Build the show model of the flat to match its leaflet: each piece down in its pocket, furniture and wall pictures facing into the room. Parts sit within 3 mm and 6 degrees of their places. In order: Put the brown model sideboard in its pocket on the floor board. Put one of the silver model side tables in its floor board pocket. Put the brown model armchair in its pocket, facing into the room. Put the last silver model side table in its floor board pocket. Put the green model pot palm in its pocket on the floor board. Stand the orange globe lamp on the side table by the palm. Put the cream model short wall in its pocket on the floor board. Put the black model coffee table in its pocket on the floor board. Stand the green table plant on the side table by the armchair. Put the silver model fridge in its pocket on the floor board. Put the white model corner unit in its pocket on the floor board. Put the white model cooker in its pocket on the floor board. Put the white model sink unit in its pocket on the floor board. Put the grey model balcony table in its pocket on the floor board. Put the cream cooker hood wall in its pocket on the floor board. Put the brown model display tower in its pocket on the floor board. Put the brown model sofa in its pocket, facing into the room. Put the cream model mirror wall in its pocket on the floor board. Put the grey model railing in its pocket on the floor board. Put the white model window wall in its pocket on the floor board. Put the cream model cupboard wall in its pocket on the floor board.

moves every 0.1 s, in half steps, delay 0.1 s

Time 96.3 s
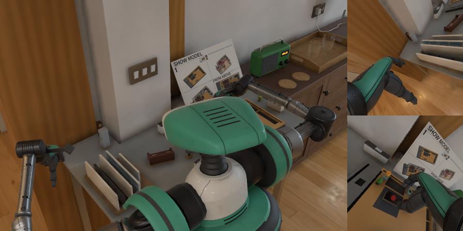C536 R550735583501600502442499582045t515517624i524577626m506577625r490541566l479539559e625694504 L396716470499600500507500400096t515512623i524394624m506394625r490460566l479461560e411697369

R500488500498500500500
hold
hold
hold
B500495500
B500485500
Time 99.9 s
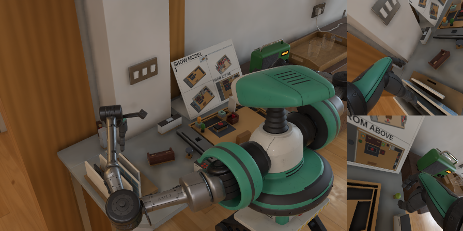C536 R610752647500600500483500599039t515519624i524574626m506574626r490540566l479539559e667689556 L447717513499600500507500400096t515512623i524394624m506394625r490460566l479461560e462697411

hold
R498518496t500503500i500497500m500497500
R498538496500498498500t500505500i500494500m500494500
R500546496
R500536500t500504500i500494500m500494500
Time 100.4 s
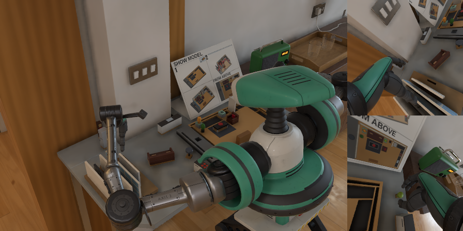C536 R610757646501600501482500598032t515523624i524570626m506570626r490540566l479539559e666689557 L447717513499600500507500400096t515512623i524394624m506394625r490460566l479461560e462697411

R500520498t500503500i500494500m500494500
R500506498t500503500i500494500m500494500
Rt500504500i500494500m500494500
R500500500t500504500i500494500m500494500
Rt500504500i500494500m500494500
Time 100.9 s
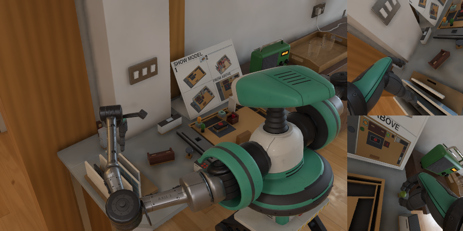C536 R610761646501600501482500598018t515528624i524561626m506561626r490540566l479539559e666690557 L447716513499600500507500400096t515512623i524394624m506394625r490460566l479461560e462697411

Rt500501500i500494499m500494499
Rt500503499i499498499m500498498
Rt501509498i499497499m500497498r500501498l500500499
Rt501516496i498496498m500495497r500500497l500500497
Rt501516496i499494498r500500497l501500497
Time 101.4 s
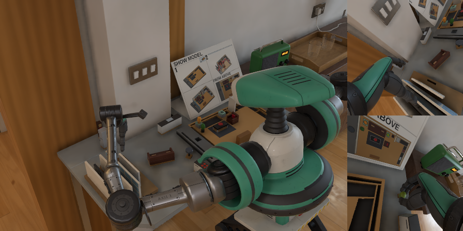C536 R610761646501600501482500598014t515529624i524558626m506558625r490540565l479539559e665690557 L447717513499600500507500400096t515512623i524394624m506394625r490460566l479461560e462697411

R500496500i498492497m499492497r500500497
R498476498r500500497l501501498
R494450497500496500500r500500497l500501498
R483426489498488500500r500500497l500500498
R470414481494478501500r500500497l500500498
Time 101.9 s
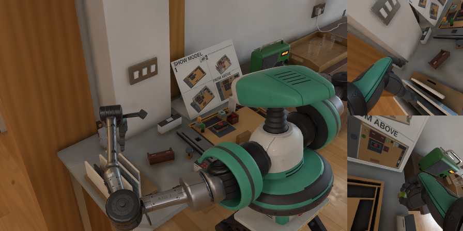C536 R608752645501600500479500598013t515530624i523558625m506557625r490540560l479540554e667689556 L447717513499600500507500400096t515512623i524394624m506394625r490460566l479461560e462697411

R449420466492464501500
R434432458490450499500m500493497r500501498l500501498
R421446451490442497500
R415454447488440497500e474478522
R413464445488438495500r500501499l500501499e466472527
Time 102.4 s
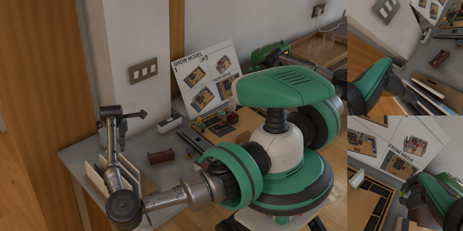C536 R594737636504600494445507584013t515530624i523558625m506557626r490541558l478541552e666687557 L447716513499600500507500400096t515512623i524394624m506394625r490460566l479461560e462697411

R413468445490438495500e459470532
R413478445489438493500e453474532
R413484445489438493500r499501499e445476535
R413492443491438493500e439478533
R413500443493440493500e433480532
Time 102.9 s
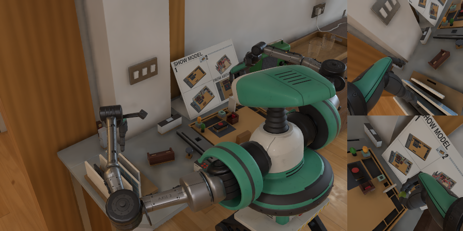C536 R570731620516598490409519537013t515530624i523558625m506557626r490542556l478542551e651679566 L447717513499600500507500400096t515512623i524394624m506394625r490460566l479461560e462696411

R415516443493442491500e426484531
R421532447495444490500e426492527
R442552461497458492500e443502519
R464562477498474496500
R485562487498488498500
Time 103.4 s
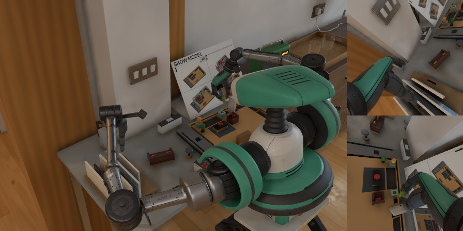C536 R554740609527596496404527497013t515530624i523558625m506557626r490542556l478542551e635678572 L447717513499600500507500400096t515512623i524394624m506394625r490460566l479461560e462697411

R494548495t500515496i499493498r500501499
R500528498
hold
hold
hold
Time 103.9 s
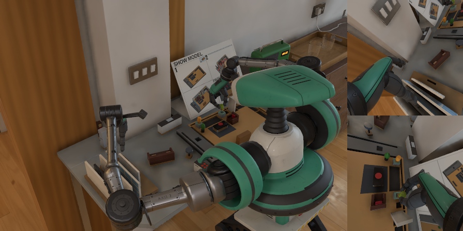C536 R553747608527596496404527495013t515530624i524558626m506558626r490543556l478542551e634681572 L447716513499600500507500400096t515512623i524394624m506394625r490460566l479461560e462697411

hold
R500504500498492502500
R500508500496488502500
R500512500496488502500
R500512500496490500500
R500512500
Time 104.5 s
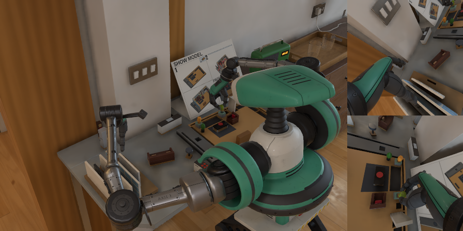C536 R553749608526596495404525489013t515530624i524558626m506558626r490543556l478542551e633682573 L447717513499600500507500400096t515512623i524394624m506394625r490460566l479461560e462697411

R500510500
R496504500
R492500501500500502500
R496500500503498510500
R506500499504498520500
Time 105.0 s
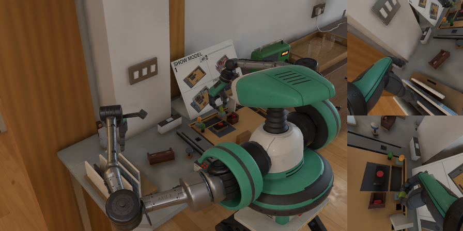C536 R552751608526597495404525486013t515530624i524558626m506558626r490543556l478542551e633683573 L447716513499600500507500400096t515512623i524394624m506394625r490460566l479461560e462697411

R512500499504498526500
R512500497504498526500
R510500497504498526500
R510502497504498526500
R512502499504498526500
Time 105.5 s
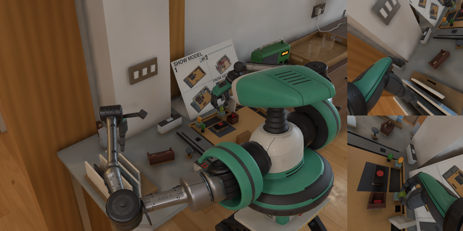C536 R553751608507600499401506485012t515530624i524558626m506558626r490543556l478542551e642686571 L447716513499600500507500400096t515512623i524394624m506394625r490460566l479461560e462697411

R512504499504500526500
R508504499504500520500
R506504497501500512500
R500504500498500498500
R498504500497500488500
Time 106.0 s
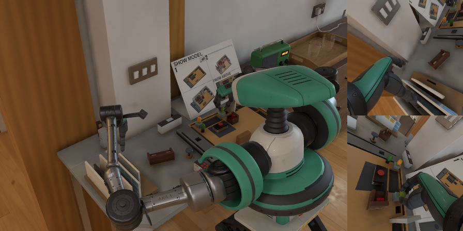C536 R555752608489599502402489484012t515530624i524558626m506558626r490543556l478542551e651690567 L448716513499600500507501400096t515512623i524394624m506394625r490460566l479461560e462697411

hold
hold
hold
Rt499511497i499495498m500495498
Rt500504499i500498499m500498499
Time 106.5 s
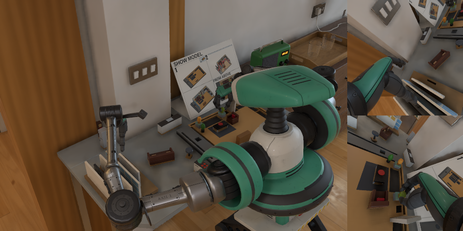C536 R555752608494600501401494484012t515530624i524558626m506558626r490543556l478542551e649689568 L447716513499600500507500400096t515512623i524394624m506394625r490460566l479461560e462697411

Rt500499500i500501500m500501500
Rt500499500i500501500m500501500
Rt500498500i500502500m500502500
Rt500498500i500502500m500502500
Rt500494500i500507500m500507500r500499501l500499501
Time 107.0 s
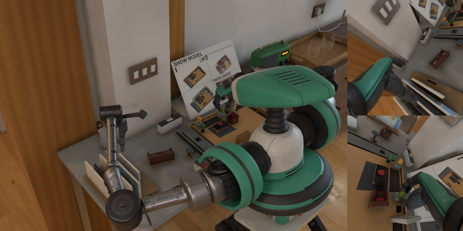C536 R555752608494600501401494484016t515528625i524560626m506560626r490543556l478542551e649689568 L447717513499600500507500400096t515512623i524394624m506394625r490460566l479461560e462697411

Rt500493500i499510500m500510500r500499502l500500503
Rt500496500r500498506l501498505
Rt500501500i500504500m500504499r500499504l500499503
Rt500502500l501498505
Rr500498503
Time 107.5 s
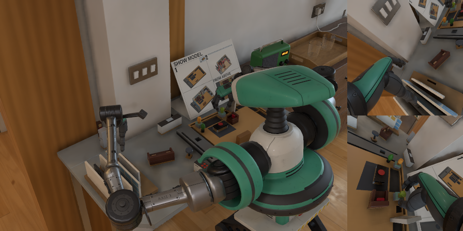C536 R555752608494600501401494484032t515522625i523570626m506570626r490541561l478540555e649689568 L447716513499600500507500400096t515512623i524394624m506394625r490460566l479461560e462697411

R502498500r500498503l501499503
R502484500r500499503l500500502
R500468500e500484500
R500452500r500501501
R500450498r500501501
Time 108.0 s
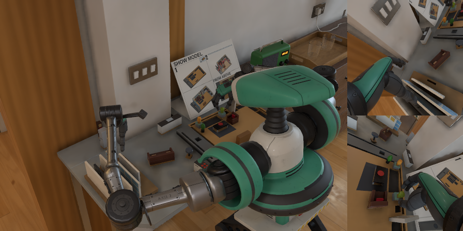C536 R555748608494600501401494484031t515524625i524570626m506570625r490539564l478539559e650687568 L447716513499600500507500400096t515512623i524394624m506394625r490460566l479461560e462696411

R500466498r500501501
R500486500r500500501
Rr500500501
hold
L498500502500498500500t500497501i500506501m500503500
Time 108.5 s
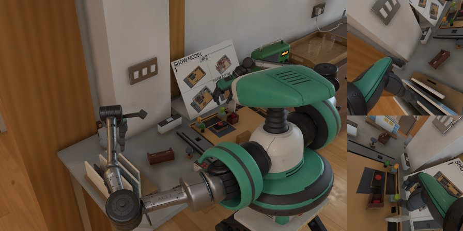C536 R555742608494600501401494484031t515524625i524570626m506570625r490540566l478539560e650686567 L447717513499600500507500400096t515512623i524394624m506394625r490460566l479461560e462697411

L488506519500490500500t500492501i500512501m500508500
L474516542500482500500t500488501i500514501m500512500
L460526568500472500500t500489500i500512500m500512500
L449532583500464500500t500489500i500511500m500512500
L444534591500458502500t500487500i500511500m500512500
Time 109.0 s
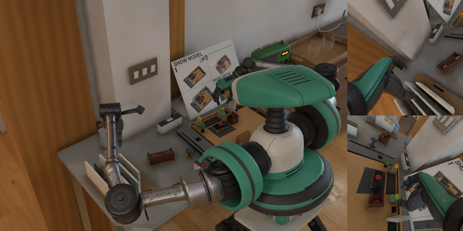C536 R555742608494600501401494484031t515524625i524570626m506570625r490540566l478539560e650686567 L441720522500600500522500402075t515499624i524411626m506407625r490460566l479461560e461699418

L442534593500458502500t500487500i500505500m500512500
L442534593502458502500t500495500i500505500m500505500
L442534593502458502500t500496500m500505500
L446534589500460504500m500502500e519496599
L451530581500462504500t500487499i499506499m500507499r500500498l500499498e522488596
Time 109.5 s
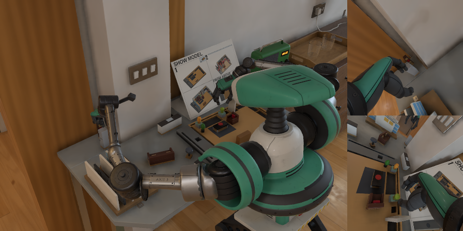C536 R555742608494600501401494484031t515524625i524570626m506570625r490540566l478539560e650686567 L426729546501600500555500417052t515487624i524421626m506420625r490460566l479461560e461703444

L458522568502468504500t499500500i500501500m500501500r500501500l500499500
L466518551502476502500t500501500i500499500r500500501
L481510530502486502500r500500501l500500501
hold
L498498500
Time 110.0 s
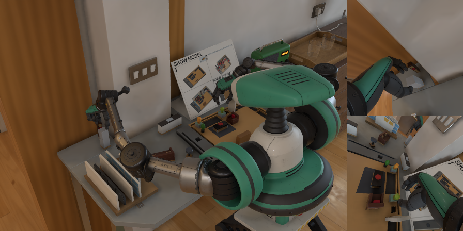C536 R555742608494600501401494484031t515524625i524570626m506570625r490540566l478539560e650686567 L418734559501600501571500430048t515485624i524422625m506422625r490460566l478460559e467700464

hold
L500500500500500502500
L500500500
L500510498500502500500t500494500i500505500m500505500
L498530496500504500500
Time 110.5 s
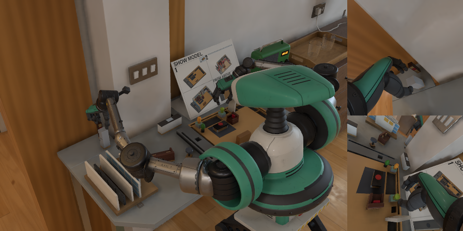C536 R555742608494600501401494484031t515524625i524570626m506570625r490540566l478539560e650686567 L418734559500600501571501430048t515485624i524422625m506422625r490460566l478461559e467700464

L496544496500506500500i500505500m500505500
L496546496t500496500i500505500m500505500
L500532498t500496500i500505500m500505500
L502516500i500505500m500505500
Lt500496500i500505500m500505500
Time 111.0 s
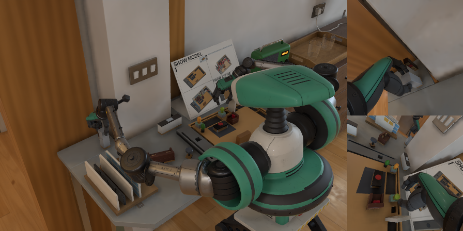C536 R555742608494600501401494484031t515524625i524570626m506570625r490540566l478539560e650686567 L417743559500600501569501428032t515477624i524430625m506430625r490460566l478461559e467704463

Lt500496500i500505500m500505500
Lt499500500i500505500m500505500
Lt500497499i500501499m500501499
Lt500491498i499502499m500503498r500500499l501500499
Lt501484497i499504499m500504498r500500497l501500497
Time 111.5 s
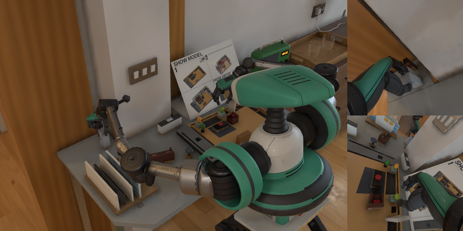C536 R555742608494600501401494484031t515524625i524570626m506570625r490540566l478539560e650686567 L417743559500600501569501428028t515477625i524435625m506434625r490460566l478461559e467705463

Lt501484496i499506498m500506497
Li499508498m500507497r500500497
L500494500m500508498r500500497l501500498
L502472498m500508498l501500498
L508446495500498500500r500500497l500500498
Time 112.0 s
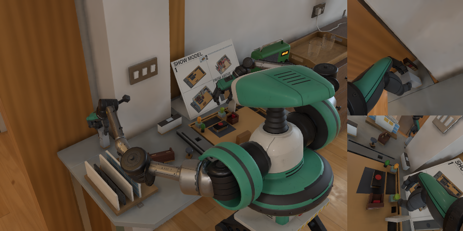C536 R555742608494600501401494484031t515524625i524570626m506570625r490540566l478539560e650686567 L417743559500600501569501428025t515474624i523434625m506434625r490460562l479460556e467704463

L525422486500494500500r500500497l500500498
L544416476500490500500
L567428464500486500500r500499498l500499498e480484456
L586452454500482500500e480490452
L600478449498478500500
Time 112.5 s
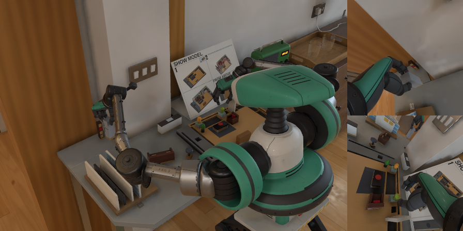C536 R555742608494600501401494484031t515524625i524570626m506570625r490540566l478539560e650686567 L428725553499600502575502434025t515474624i523434625m506434625r490460558l479460553e464700457

L604496447498476498500r499499498l500499499
L606506451498474498500
R500498500 L606508453498474498500
L611510458498472498500r500498499l500499499
L611512466498468498500
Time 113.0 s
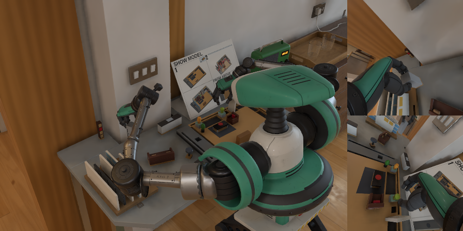C536 R555742608494600501401494484031t515524625i524570626m506570625r490540566l478539560e650686567 L454725541498600502587502451025t515474624i523434625m506434625r490459556l478459552e462703448

L615514480500462498500e514500547
L616514496500458498500e516470567
L612514522498454498500e524428592
L599516548498450498500e542404611
L573514576498448500500e565416621
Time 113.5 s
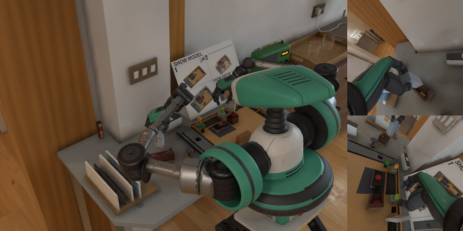C536 R555742608494600501401494484031t515524625i524570626m506570625r490540566l478539560e650686567 L483729540499600502599501485025t515474624i523434625m506434625r490457556l478458551e465698460

L548516594498450500500e582448615
L532526592500460500500e585472599
L521536576502470500500e577480574
L510542549502482500500e554490547
L504540526502490500500e530504525
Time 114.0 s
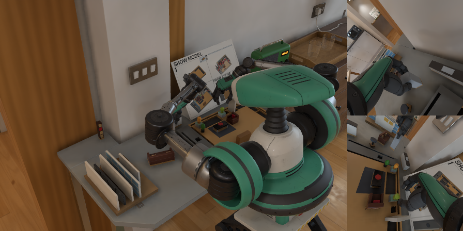C536 R555742608494600501401494484031t515524625i524570626m506570625r490540566l478539560e650686567 L493736561499600501598501521025t515474624i523434625m506434625r490457556l478458551e484685487

L501528508e509510509
hold
hold
hold
hold
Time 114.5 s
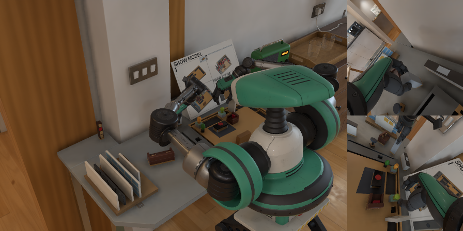C536 R555742608494600501401494484031t515524625i524570626m506570625r490540566l478539560e650686567 L493740563499600501597501524025t515474624i523434625m506434625r490457556l478458551e487686490

hold
L500508498498498500500
L498516496498496500500
L500518496498496500500
L500514498
L500510500
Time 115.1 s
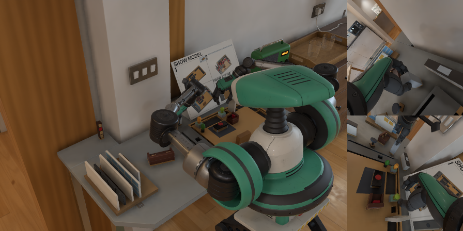C536 R555742608494600501401494484031t515524625i524570626m506570625r490540566l478539560e650686567 L493743563499600500597501526025t515474624i523434625m506434625r490457556l478458551e488687491

L500504500
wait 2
L500500500t501489498i500505499m499506498
Lt500496499i500502499m500502499
Lt500501500i500499500m500499500
L500496500t500501500
L500482500t500502500i500498500m500498500e502480500
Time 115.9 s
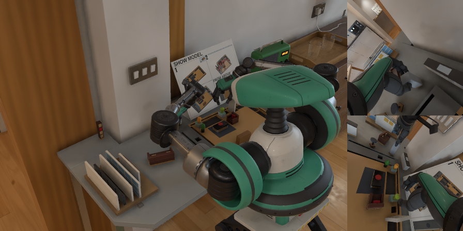C536 R555742608494600501401494484031t515524625i524570626m506570625r490540566l478539560e650686567 L493744563499600500597501526028t515476624i524433625m506433625r490457556l478458551e488688491

L500466500t500502500i500497500m500497500e504464500
L502450498t500505500i500493500m500493500r500501501l500501501e504456500
L502448498t500506500i500493500m500493500r500501502l501502504e504458498
L500462500t500503500r500502506l500501503
Lr500501504l501502505
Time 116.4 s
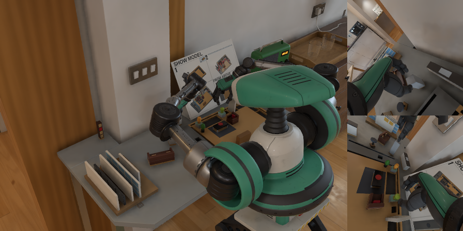C536 R555742608494600501401494484031t515524625i524570626m506570625r490540566l478539560e650686567 L493734563499600500597501526042t515482624i524426625m506425625r490459558l478459554e489679490

Lr500503504l500500503
Lr500502503l500500503
R498498496500502498500t500498500i500502500m500502500 L498498496500502500500r500501503l500500502
R481498486500512498500t500492500i500508500m500508500 L484494481500510500500
R459496471500526498500t500490500i500510500m500510500 L467486463500520500500
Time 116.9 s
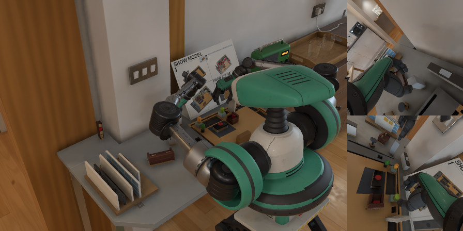C536 R555742607494600501401495485033t515523625i524571626m506571625r490540566l478539560e650686567 L493733563499600500597501525042t515482624i524425625m506425625r490461564l478460558e489679490

R436492453500542498500m500508500 L447478442500530498500r500499501l501500501e431460426
R421490443500552498500 L434474430500538498500r500499501e425448402
R414490437500556498500 L429472422500542498500r500499501
R414490437500558498500e439462519 L431474422500542498500r500500501l500501501
R412488437500560498500 L429474424500542500500r500500501
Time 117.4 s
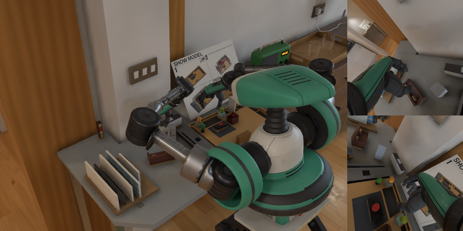C536 R535740593497600502404496529051t515514625i524580626m506580625r490540566l478539560e642679570 L477727545499600501600501491042t515482624i524425625m506425625r490460565l479460559e469670464

R412490437500562498500 L427474422500544500500
R410488436500562500500 L427470420500544498500
R410490436500562500500 L429472420500544498500
R410490436498562500500e361472494 L429472422500544500500
R410490438498562500500e352474479 L429474424500542500500
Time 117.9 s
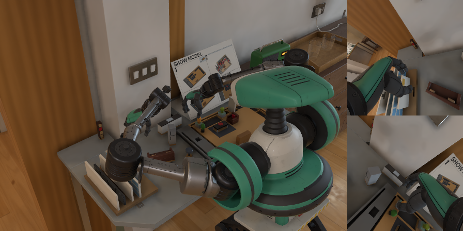C536 R515738578499600502429498570051t515514625i524580626m506580625r490540566l478539560e620673573 L460721527500600501590501457042t515482624i524425625m506425625r490460566l479461560e461673436

R415490441498558500500 L438476431500538500500
R423494444498552498500 L449480442498532500500
R438494455498544500500 L469486467498520500500
R453494464500534500500
R472496480500520500500
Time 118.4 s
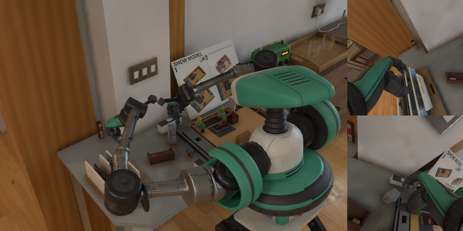C536 R495736564500600500467500594051t515514625i524580626m506580625r490540566l478539560e587670565 L448716513500600501576501435042t515482624i524425625m506425625r490460566l479461560e462679412

R489498493500508500500
hold
hold
R502520500500500500500t500503500i500497500m500498500
R502540502500502500500t500506500i500495500m500495500e494514501
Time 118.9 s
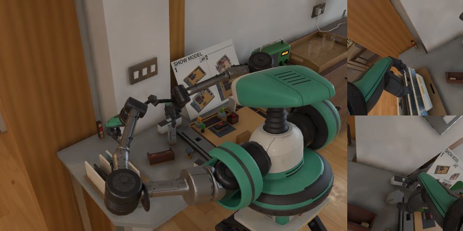C536 R493736563500600500473500596051t515514625i524580626m506580625r490540566l478539560e581671562 L448716513500600500576500435042t515482624i524425625m506425625r490460566l479461560e462679411

R502548500i500495500e490516499
R500536500t500505500i500494500m500495500e492512499
R502522500t500504500i500494500m500495500
Rt500504500i500494500m500495500 L500498498
Rt500504500i500494500m500495500
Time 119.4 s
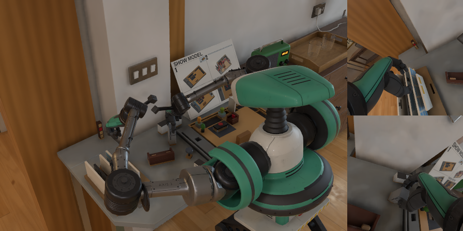C536 R493745563500600500474500597036t515521625i524571626m506573625r490540566l478539560e579674562 L448716513500600500576500435042t515482624i524425625m506425625r490460566l479461560e462679411

Rt500505500i500493500m500495500
Rt500500499i500498499m500495500
Rt500503499i499497499m500499500
Rt501509498i499495498m500498499r500500499l501500499
Rt501515497i499493498m500497498r500500497l501500497
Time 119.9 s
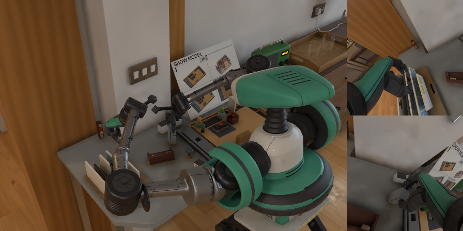C536 R493745563500600500474500597031t515521624i524567626m506568626r490540566l478539560e580674562 L448716513500600500576500435042t515482624i524425625m506425625r490460566l479461560e462679411

R500494500t502517496i499491498m500494498
R502472500r500500497
R506448505r500500497l501500497
R532434523498496502500t502515497
R558434543496492502500m499494498r500500497e579466529
